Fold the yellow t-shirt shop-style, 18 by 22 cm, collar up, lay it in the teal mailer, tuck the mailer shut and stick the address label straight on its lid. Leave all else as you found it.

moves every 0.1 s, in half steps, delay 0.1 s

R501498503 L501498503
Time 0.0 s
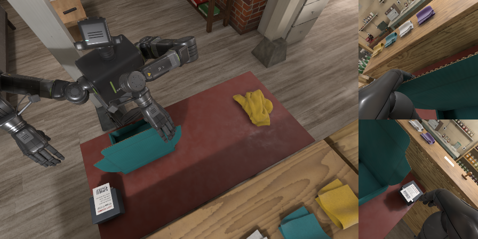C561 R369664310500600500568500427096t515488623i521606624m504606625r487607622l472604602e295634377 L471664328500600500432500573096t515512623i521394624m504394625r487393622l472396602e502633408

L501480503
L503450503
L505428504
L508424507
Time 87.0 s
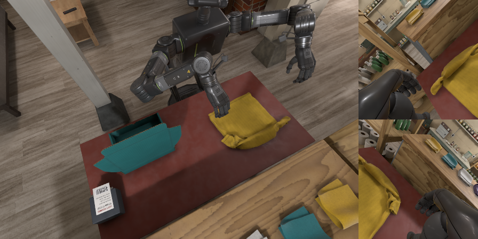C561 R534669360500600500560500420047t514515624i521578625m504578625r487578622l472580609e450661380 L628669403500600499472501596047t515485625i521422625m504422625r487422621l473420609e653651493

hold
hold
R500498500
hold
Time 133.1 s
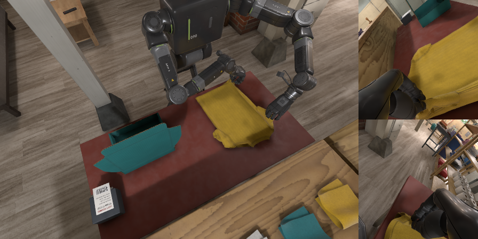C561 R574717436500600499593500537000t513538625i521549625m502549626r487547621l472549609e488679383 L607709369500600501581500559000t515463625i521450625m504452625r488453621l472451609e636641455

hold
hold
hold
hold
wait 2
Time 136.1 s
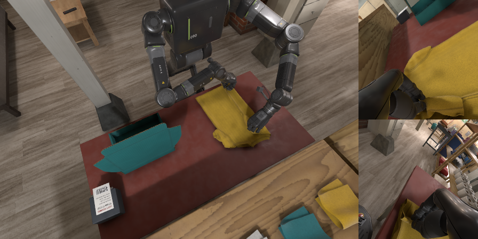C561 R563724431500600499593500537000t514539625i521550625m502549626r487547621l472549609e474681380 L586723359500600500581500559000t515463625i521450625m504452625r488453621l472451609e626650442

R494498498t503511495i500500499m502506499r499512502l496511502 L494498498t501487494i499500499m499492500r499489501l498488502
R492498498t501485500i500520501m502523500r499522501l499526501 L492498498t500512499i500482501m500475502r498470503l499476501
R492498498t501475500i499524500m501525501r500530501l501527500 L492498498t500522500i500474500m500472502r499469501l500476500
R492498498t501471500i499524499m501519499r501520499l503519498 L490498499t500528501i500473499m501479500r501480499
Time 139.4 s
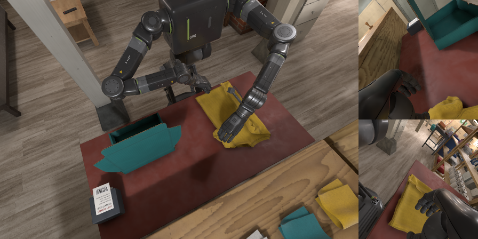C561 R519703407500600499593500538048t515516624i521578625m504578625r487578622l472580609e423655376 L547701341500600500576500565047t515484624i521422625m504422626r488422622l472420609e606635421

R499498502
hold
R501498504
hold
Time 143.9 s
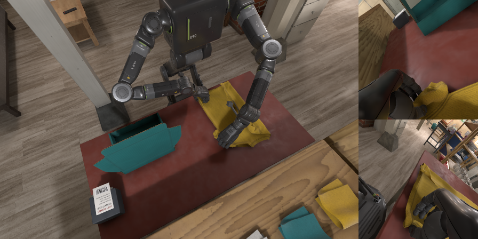C561 R522728411500600500593500537017t515529624i521561626m504562625r487556622l472560609e426668381 L549728342500600501581499559011t515469625i521441626m504444626r488445621l473439609e598654421

Rt500504500i500494500m500495500r500494499l500495500 L504500506t500493499i500506500m500506499r500505500l500505500
R505500504t499505500i500494500m500495500r500494499l500495500 L504500506t500492499i500506500m500507499r500506500l500506500
Rt499505500i500494500m500495500r500495500l500495500 Lt500493499i500506499r500506500l500506500
Rt500505500i500493499m500495500l500495500 Li500507499l500506500
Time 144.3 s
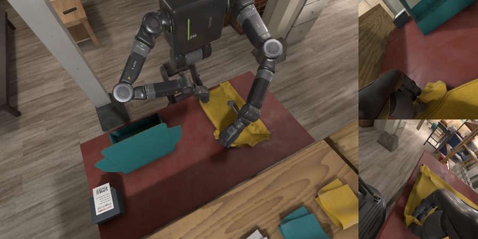C561 R523728411500600500593500537006t515535624i521555626m504556625r487549622l472554609e427668381 L549728343500600500581500559001t515464625i521447626m503450626r487451622l472446610e599654422

Rt500505500i500493499m500495500l500495500 Lt500496499i500503499m501502499l500506500
Rt500505500i500494498m500495500 Lt502483494i499510497m501506497
Rt500507500m500494500 Lt503470487i498516493m501510495
Rt500503499m500494499 L501500503t505461480i498521490m501513493
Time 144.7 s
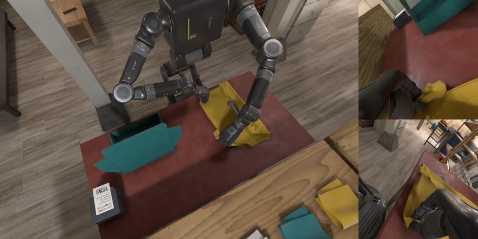C561 R523728411500600500593500537001t515536625i522551626m504552626r487547622l472549609e427668381 L549728343500600500581500559000t515463625i521448626m504450626r488453622l472451610e599654422

Rt501512496i499494498m500497498 Lt505462481
Rt503525490i498486495m501494496
Rt505537482i497480491m501492494
Rt505539481i497479490m501490495
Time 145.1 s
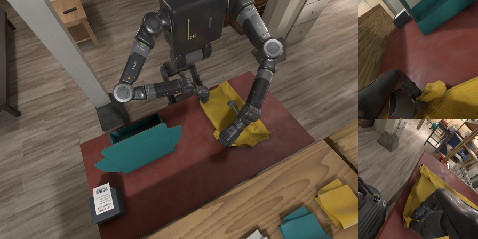C561 R523728411500600500593500537000t515537625i523550626m504550625r487547622l472549609e427668381 L549728343500600500581500559000t516463625i521448626m506450627r488453622l472452610e599654422

Ri496479490
hold
Rt506538480
Ri497478489
R501498503 L501498503
R505488504 L505486504
R509478505 L508474507
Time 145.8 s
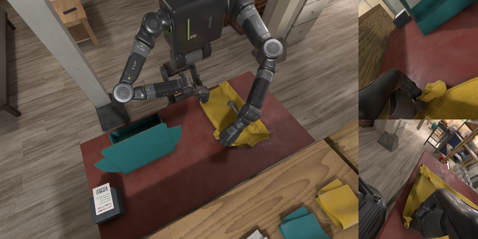C561 R523728411500600500593500537000t514538625i522551626m502549625r487547622l472549609e427668381 L549728343500600500581500559000t516463625i521448626m507450627r488453622l472452610e599654422

R512472508 L512466508
R516470509 L516466509
R519472513 L520466511
R521474513 L523468512
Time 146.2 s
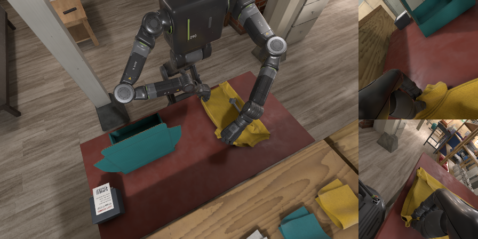C561 R525723412500600500593500537000t514539625i522551626m502549625r487547622l472549609e430668380 L552722344500600500581499559000t516463625i521448626m507450627r488453622l472452610e604650423

R525476514 L525470514e528480511
R527476515 L528474518e531480514
R529480516e536504487 L532478517e530482516
R530484516 L532482517e528488518
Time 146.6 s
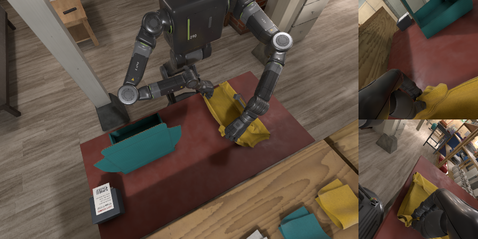C561 R529719414500600500593500537000t514539625i522551626m502549625r487547622l472549609e436670378 L557717346500600500581500559000t516463625i521448626m507450627r488453622l472452610e610646426

R530488516 L532486517e527490519
R532492517 L532488519e527494519
R530496518 L534496519e525500521
R530498516 L532498517e522502522
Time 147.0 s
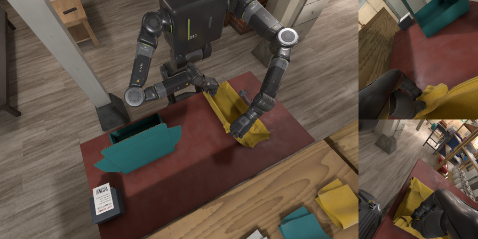C561 R535718417500600500593500537000t514539625i522551626m502549625r487547622l472549609e443672376 L563715349500600500581500559000t516463625i521448626m507450627r488453622l472452610e615645429

R528502518 L530504516e518500516
R527508515 L529508516
R523510514 L527512515
R521514513 L525516514
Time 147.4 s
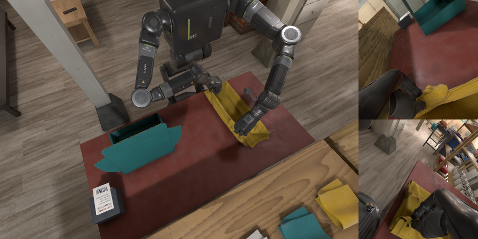C561 R541718420500600500593500537000t514539625i522551626m502549625r487547622l472549609e449675377 L569716352500600500581500559000t516463625i521448626m507450627r488453622l472452610e619646433

R519516513 L519518513
R515518511 L518522510
R513520506 L513524506
R507520504 L509524505
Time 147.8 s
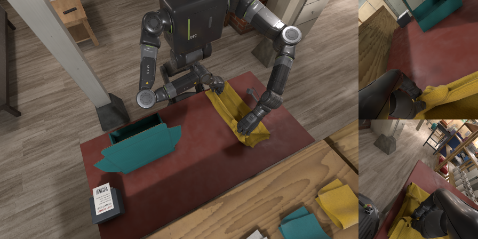C561 R544722422500600500593500537000t514539625i522551626m502549625r487547622l472549609e453678378 L573720354500600500581500559000t516463625i521448626m507450627r488453622l472452610e620648435

R503514503 L503516505
hold
L499498502
hold
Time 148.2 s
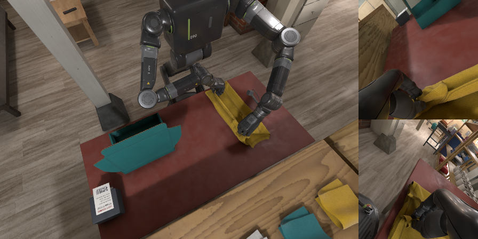C561 R545724422500600500593500537000t514539625i522551626m502549625r487547622l472549609e453679379 L574723354500600500581500559000t516463625i521448626m507450627r488453622l472452610e620650435

hold
hold
hold
L497498501
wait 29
L498498499
R496500501 L494500498
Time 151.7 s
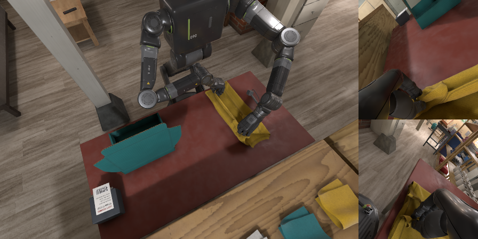C561 R545724422500600500593500537000t514539625i522551626m502549625r487547622l472549609e453679379 L573723354500600500581500559000t516462625i521448626m507450627r488453622l472452610e619650435

R490502497 L490500497
R487502496 L489502496
R487502496 L489502496
L490502499
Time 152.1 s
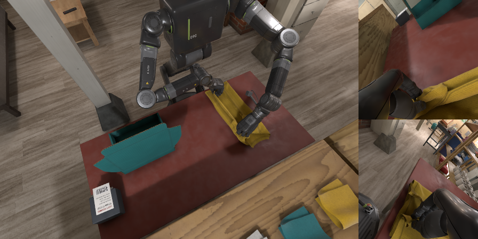C561 R543725421500600500593500537000t514539625i522551626m502549625r487547622l472549609e450678379 L572724353500600501581500559000t516462625i521448626m507450627r488453622l472452610e618651434

L496500501
hold
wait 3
R501498503t505532484i497481491m502494496r500503500l500503501 L501498503t503468484i498517492m498510494r500497500l500497500
R505498504t502511495i499499498m500508500r500511501l498512502 L505498504t501488494i500498499m498496498r499489501l498487502
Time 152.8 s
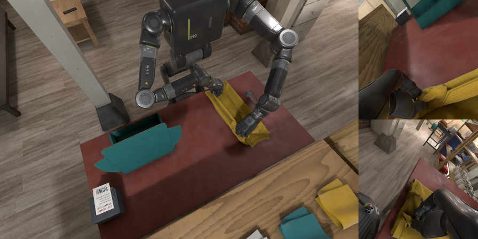C561 R543725421500600500593500537000t514539625i522552626m502549625r487547622l472549609e450678379 L571724353500600500581500559000t516462625i521448626m506450627r488453622l472452610e618651433

R509498505t501486500i499519500m500523502r498529502l499524501 L508498507t499513499i499483500m498476501r499474501l499474501
R509498505t501476500i499523499m500527501r499529501l500524500 L508498507t499523500i499479500m500475500r499472500l500474500
R508498507t501471501i499523500m502521500r501519499 L508496507t499529501i498481499m500479499r501480499
R508498507t500484500i500513499r502507498l502508499 L509496505t499516500i499487499m500490498l502492499
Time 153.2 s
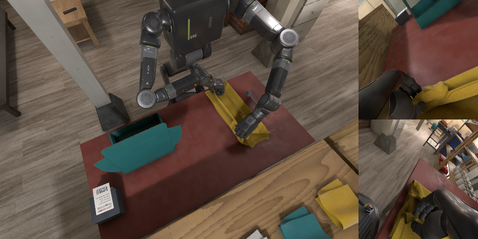C561 R544725421500600500593500537031t515525625i521570626m503572626r486575624l471573611e452679379 L573724354500600500581500559030t515475624i522431626m504428627r486427623l471426611e619651434

R508498507t500495500l501506499 L509496505t500505500r501497499l501496499
R509498505i500501500 L506498506i500497500
R507498504t500501500 L506498506
R507494504 L506494506
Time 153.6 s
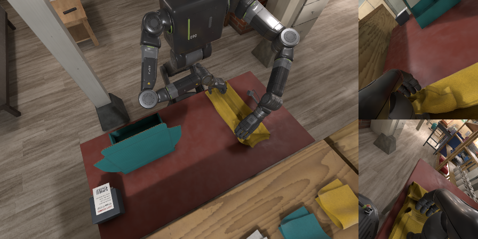C561 R546725422500600500593500537048t515515625i521578625m504578625r488578622l472580610e454679379 L574724355500600500581500559048t515485624i521422625m504422625r488422621l472420609e620651435

R506474506 L509474505e513480506
R508452507 L511450506e518468508
R508438507 L513436506e522460509
R507436504 L514434509e523462514
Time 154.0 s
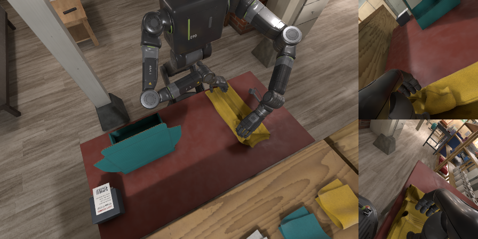C561 R548719423500600500593500537047t515516624i521578626m504578625r488578622l472580610e457678378 L576718356500600500581500559048t515485624i521422625m504422625r488422621l472420609e623646437

R496436488500508500500 L527436515500492500500e532460525
R482436471500518500500 L541436522500482500500e540458538
R471436459500526500500 L553440530500476500500e545456548
R470436457500528500500 L555440533500474500500e543456554
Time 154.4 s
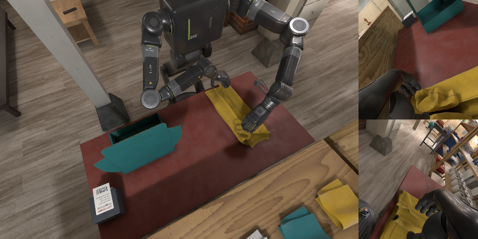C561 R546707420500600500595500531047t515516624i521578626m504578625r488578622l472580610e456673374 L582707358500600500576500565048t515485624i521422625m504422625r488422621l472420609e630638443

R469438452500530500500 L558440534500472500500e539456553
R472442451500532500500 L558440534500470500500e536456556
R471446446500534500500 L562446537500470500500e534460562
R472450444500534500500 L561450539500468500500e531462565
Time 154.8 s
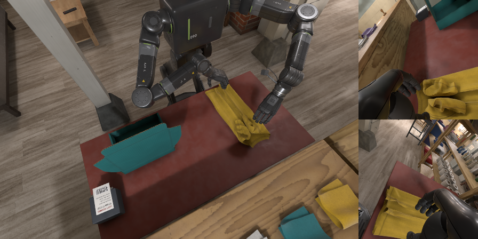C561 R541696411501600500599499511047t515516624i521578626m504578625r488578622l472580610e449667372 L593696365500600500563500578048t515485624i521422625m504422625r488422621l472420609e637630455

R472454443499534502500 L561454539502466501500e526464561
R476458444499534502500 L557460540502466501500
R478464444500534500500 L551464538500466500500
R480466445500532500500 L546468538500468500500
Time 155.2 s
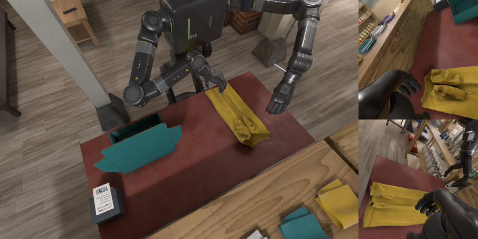C561 R537689401500600500600500491047t515516624i521578626m504578625r488578622l472580610e444662371 L604688371500600500546500589048t515485624i521422625m504422625r488422621l472420609e641625464

R481472450500530500500 L543472537500468500500
R483478455499528502500 L539478536500470500500
R486484458500528500500 L533482534500472500500
R490488461500526500500 L528486530500476500500
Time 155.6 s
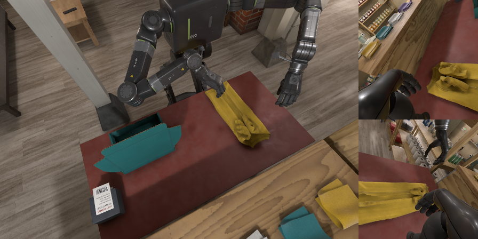C561 R533683390500600500595500468047t515516624i521578626m504578625r488578622l472580610e439658370 L613683379499600499524501597048t515485624i521422625m504422625r488422621l472420609e644621476

R492492474498516499500 L517492520
L507496511503494499500
hold
R499498502500500500500
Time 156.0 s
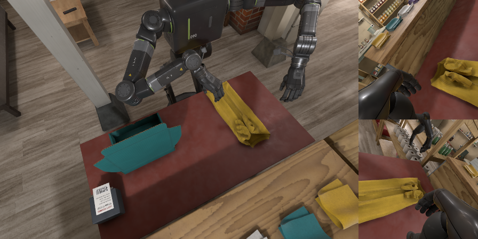C561 R532682385500600500591500459047t515516624i521578626m504578625r488578622l472580610e438657370 L617682382500600500515500599048t515485624i521422625m504422625r488422621l472420609e645621479

hold
B497503500
B489513500
R499498504 B479526500
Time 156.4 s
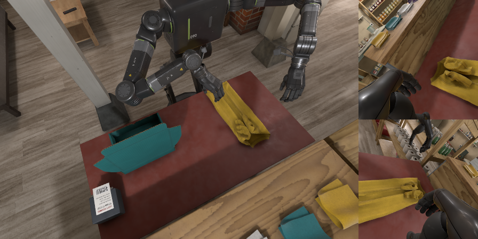C561 R532682386500600500591500459047t515516624i521578626m504578625r488578622l472580610e439657372 L617682382500600501515499599048t515485624i521422625m504422625r488422621l472420609e646621482

B472535500
B471536500
B477529500
L494500492500500500500 B487516499
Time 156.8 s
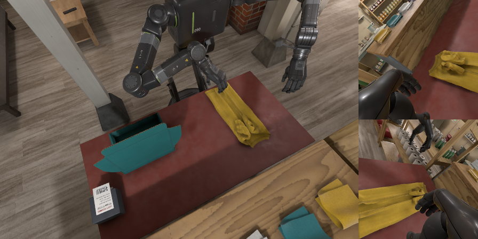C561 R539681401500600499591500460047t515516624i521578626m504578625r488578622l472580610e446658385 L624682398500600500515500599048t515485624i521422625m504422625r488422621l472420609e652621495

hold
hold
hold
hold
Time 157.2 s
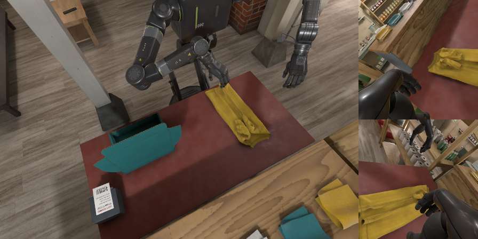C561 R540682404500600500591500459047t515516624i521578626m504578625r488578622l472580610e446657390 L624682400500600500516500599048t515485624i521422625m504422625r488422621l472420609e654621498

hold
hold
hold
R497500497
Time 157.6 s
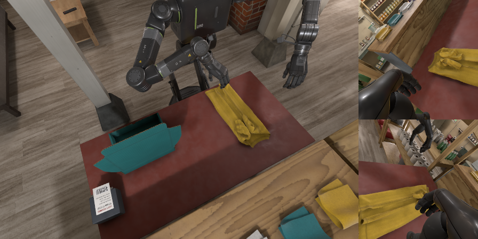C561 R541682405500600500591500459047t515516624i521578626m504578625r488578622l472580610e447657390 L626682402500600500515500599048t515485624i521422625m504422625r488422621l472420609e654621499

hold
hold
R513500473500502500500 L492502480499498502500
R529500442503504499500 L486504460499496502500
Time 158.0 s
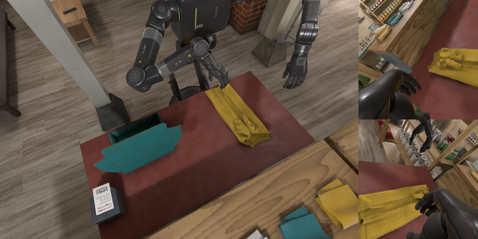C561 R541682404500600500591500459047t515516624i521578626m504578625r488578622l472580610e447657390 L625682401500600500516500599048t515485624i521422625m504422625r488422621l472420609e654621498

R539502420503508499500 L481510443501496503500
R538506418503508497500 L482512439501496503500
R539508418503508497500 L481516441501494504500
R539512418503508497500 L481516443499494504500
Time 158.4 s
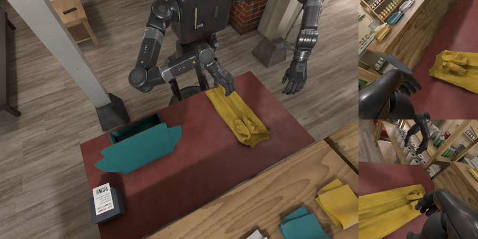C561 R548683390501600502589500455047t515516624i521578626m504578625r488578622l472580610e452658388 L622684390498600501513499599048t515485624i521422625m504422625r488422621l472420609e651622486

R543514421501508496500 L479520443499494504500
R543520421501508496500 L479522441499494504500
R543524421501508496500 L479528441499494504500e473510441
R541528421503510497500 L479532443499494504500
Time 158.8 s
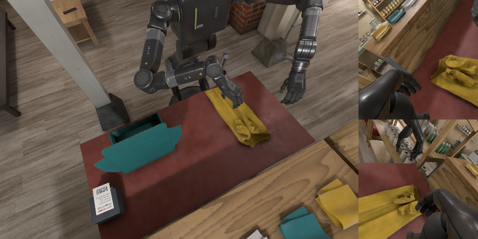C561 R557686374503600504587500451047t515516624i521578626m504578625r488578622l472580610e459659387 L618689379494600501509500600048t515485624i521422625m504422625r488422621l472420609e647625475

R542532423503510497500 L476534444499492504500
R541538425503510497500 L478538446499492504500
R541540431501510498500 L479536447499494504500
R538540435501510498500 L480540451499494504500
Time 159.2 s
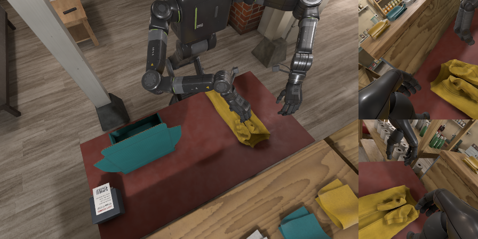C561 R565693359504600507584500445047t515516624i521578626m504578625r488578622l472580610e468660387 L614696368492600500504500600048t515485624i521422625m504422625r488422621l472420609e641629464

R536540442501510496500 L481540456499494504500
R532540447503510497500 L481540460499492504500
R530542453503510497500 L483538463
R529542457501508498500 L483538467499496502500
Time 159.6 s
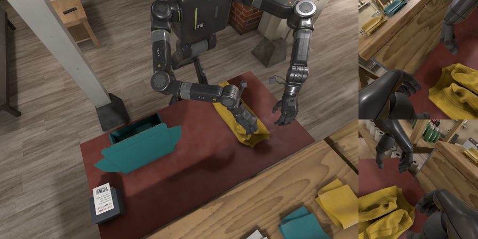C561 R572701348506599509580501440047t515516624i521578626m504578625r488578622l472580610e478662388 L611704359489599500500500600048t515485624i521422625m504422625r488422621l472420609e634635456

R527544463501506498500 L485538470
R525546468 L485540474
R523552474 L486544479500498500500
R519554479 L487542483
